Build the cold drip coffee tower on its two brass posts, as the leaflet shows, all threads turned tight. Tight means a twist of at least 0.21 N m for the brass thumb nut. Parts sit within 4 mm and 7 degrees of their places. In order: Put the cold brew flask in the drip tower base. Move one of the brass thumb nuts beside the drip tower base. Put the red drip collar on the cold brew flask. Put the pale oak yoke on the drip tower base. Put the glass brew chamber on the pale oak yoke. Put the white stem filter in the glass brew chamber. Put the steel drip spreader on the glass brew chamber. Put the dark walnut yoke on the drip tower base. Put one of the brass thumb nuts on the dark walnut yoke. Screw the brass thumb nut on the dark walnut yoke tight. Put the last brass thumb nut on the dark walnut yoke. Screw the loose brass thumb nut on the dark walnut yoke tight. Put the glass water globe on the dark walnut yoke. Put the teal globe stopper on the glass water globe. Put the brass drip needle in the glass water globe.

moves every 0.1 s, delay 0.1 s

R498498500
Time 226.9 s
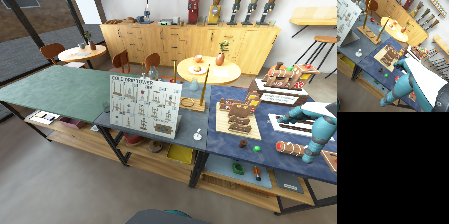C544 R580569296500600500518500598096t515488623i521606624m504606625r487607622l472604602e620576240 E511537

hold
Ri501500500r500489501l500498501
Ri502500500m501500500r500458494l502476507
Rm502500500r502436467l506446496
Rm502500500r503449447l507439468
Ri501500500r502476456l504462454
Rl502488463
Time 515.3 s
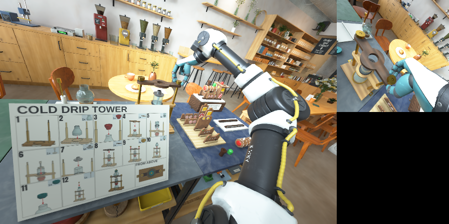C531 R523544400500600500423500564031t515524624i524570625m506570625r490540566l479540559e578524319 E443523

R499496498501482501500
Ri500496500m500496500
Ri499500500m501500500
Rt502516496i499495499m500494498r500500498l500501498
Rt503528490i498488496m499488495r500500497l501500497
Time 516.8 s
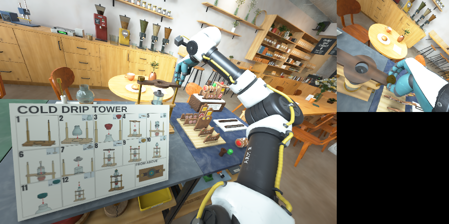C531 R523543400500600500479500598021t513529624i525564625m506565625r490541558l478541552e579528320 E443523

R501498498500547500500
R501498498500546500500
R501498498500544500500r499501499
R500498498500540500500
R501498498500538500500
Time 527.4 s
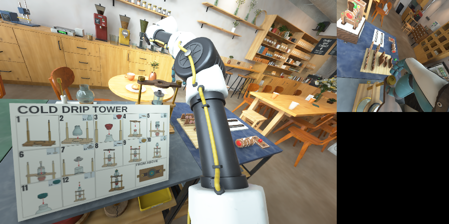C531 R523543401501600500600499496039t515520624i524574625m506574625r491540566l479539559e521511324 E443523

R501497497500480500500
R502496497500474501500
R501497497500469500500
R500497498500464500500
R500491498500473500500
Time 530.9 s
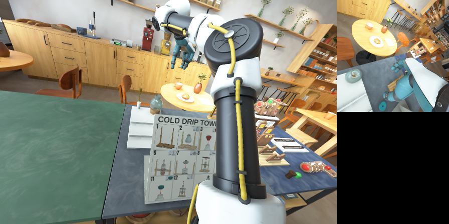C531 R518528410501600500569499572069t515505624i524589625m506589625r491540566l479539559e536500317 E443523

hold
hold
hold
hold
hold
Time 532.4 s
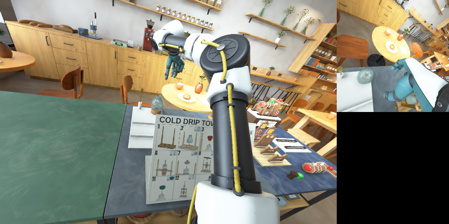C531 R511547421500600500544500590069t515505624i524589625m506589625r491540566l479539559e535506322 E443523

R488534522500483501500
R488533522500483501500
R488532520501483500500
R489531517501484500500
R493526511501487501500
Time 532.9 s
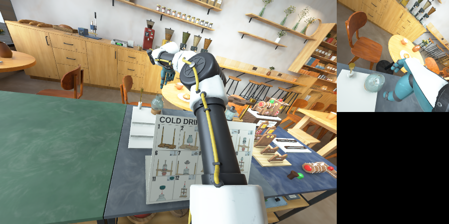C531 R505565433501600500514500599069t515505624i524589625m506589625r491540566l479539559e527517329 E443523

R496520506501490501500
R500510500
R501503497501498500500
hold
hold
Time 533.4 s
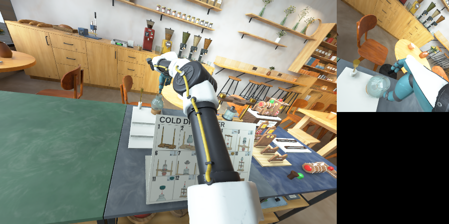C531 R503573436500600500502500600069t515505624i524589625m506589625r491540566l479539559e524523331 E443523

hold
hold
R501506496
R501515496499500500500
R502521496
R501522496t500507500i500493500m500494500
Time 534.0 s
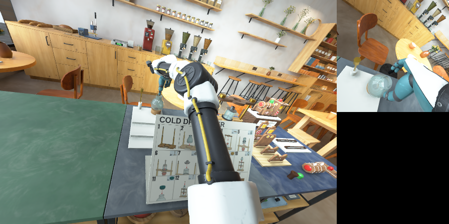C531 R503577436500600499502501600069t515505624i524589625m506589625r491540566l479539559e525524332 E443523

R501518496t500513500i500487500m500488500
R501512496t500513500i500487500m500488500
R501506496t500511500i500488500m500488500
Rt500501500i500495500m500495500
Rt500496500i500499500m500495500
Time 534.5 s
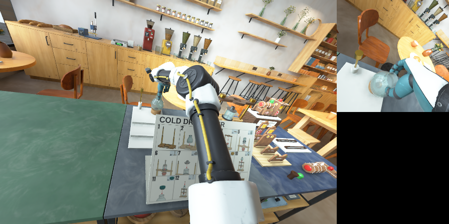C531 R503585436500600499502501600042t515517624i524574625m506574625r491540566l479539559e527525333 E443523

Rt500503500i500498500m500499500
R501499497t501514498i499493499m500494499r500500498l500500498
Rt502525495i499489498m499491497r500500497
Rt502526494i498488497m499489496l501500497
Rt502527494i498485497m499487496r500500497
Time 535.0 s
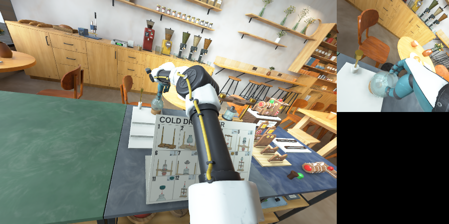C531 R503585436500600499502501600039t515518624i524572625m506571625r491540564l479539558e527525333 E443523

Rm500487496r500500497l501501498
Rl500500498
R501497497t502527493r500500497l500500498
R501490497
R500482496r499500497l500501498
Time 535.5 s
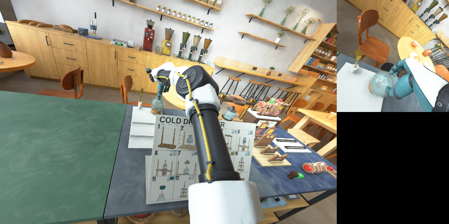C531 R503585436500600499502501600038t515518624i524571626m506571625r491540560l479540554e527526333 E443523

R500474496
R501470495
R506471494501502500500t502526493r500501498l500501498
R512472491500505500500
R524472486500509500500
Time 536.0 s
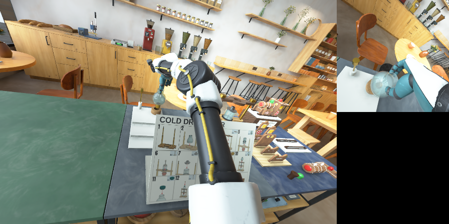C531 R505573435500600500504500600038t515518624i524572626m506571625r490540557l478541552e527522331 E443523

R533471482500510500500t501525494i499486496m500488496r500502499
R540472478500511500500
R542473478500511500500
R542472478500512500500
R540472479500512499500
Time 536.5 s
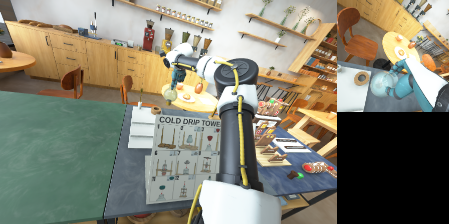C531 R522560427499600500522500598038t514518624i525571625m506571625r490542556l478541551e548515327 E443523

R538472480499511499500
R535473481499510500500t503524494i498488497m500489496r499501500
R529477484499508500500
R522482487500506499500
R512490492500504499500
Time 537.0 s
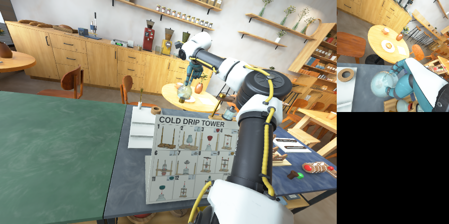C531 R540547419499600500539500592038t514518624i524571625m506571625r490543556l478541551e564517323 E443523

Rt503526494i498487497m499488496
hold
hold
B501500499
B505502489
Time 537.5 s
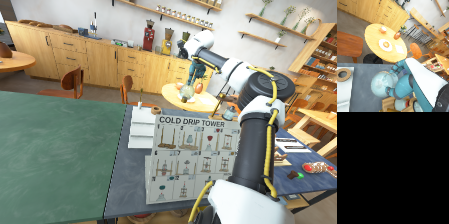C531 R541546418500600500541500591038t514518624i524571625m506571625r489543556l478541551e566517322 E443523

B513504472
B521506455
B527507445
B527508445
B522507453
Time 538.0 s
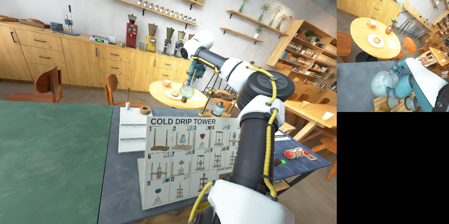C531 R541546418500600500541500591038t515518624i524571625m506571625r489543556l478541551e565517323 E443523

B514504470
hold
hold
hold
hold
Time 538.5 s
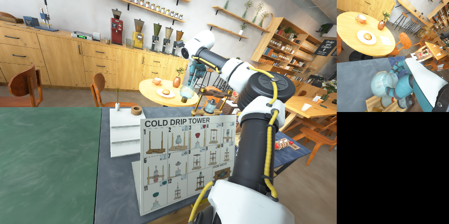C531 R542546418500600500541500591038t515518624i524571625m506571625r489543556l478541551e566518322 E443523

hold
hold
hold
hold
R507492496500499500500
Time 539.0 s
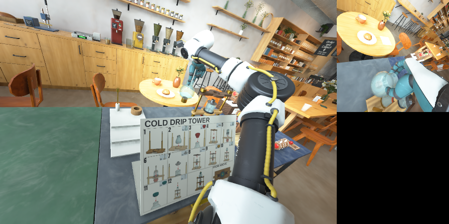C531 R541546418500600500541500591038t515518624i524571625m506571625r489543556l478541551e566517322 E443523

R511484495500497500500
R510471494500495500500
R507460493500494500500
R507451490500492500500
R510447487500491500500
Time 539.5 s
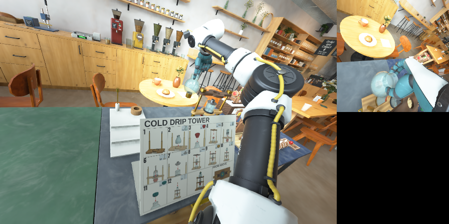C531 R545534416500600500534500594038t515518624i524571625m506571625r489543556l478541551e564513319 E443523

R518448484501490500500
R526453481501489500500
R536463479500489500500
R542472477500489500500
R545484477500489500500
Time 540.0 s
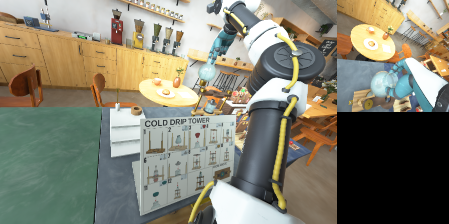C531 R559511409500600500516500599038t515518624i524571625m506571625r489543556l478541551e560503314 E443523

R544495478500490500500
R533505484500492500500
R521510489500494500500
R509507493500496499500t503525494i497486496m501489496
R502502496
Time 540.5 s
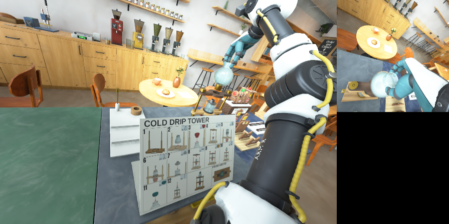C531 R575512401499600500501500600038t515518624i524571625m506571625r489543556l478541551e574508310 E443523

hold
Rt502527494m500489497
hold
hold
R500500498
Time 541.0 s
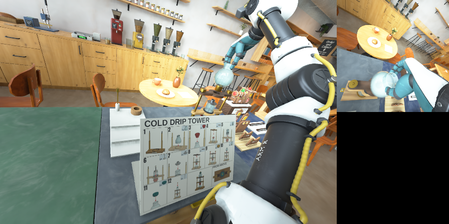C531 R576512401500600500500500600038t515518624i523571625m507571625r489543556l478541551e576509310 E443523

R500502498
R501503498499500501500
R501502498
R501502498
R500503497
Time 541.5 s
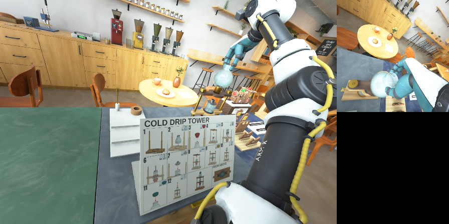C531 R576514402500600499500501600038t515518625i523571625m507571625r489543556l478541551e576510310 E443523

R500505497
R500506498
hold
Rt501526493
hold
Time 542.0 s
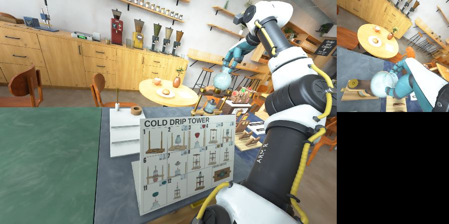C531 R576517402499600499500501600038t515518625i523571625m507571625r489543556l478541551e579514311 E443523

hold
R501506497
R501514497
R500516498
R499511498t502520496i499489498m500491497
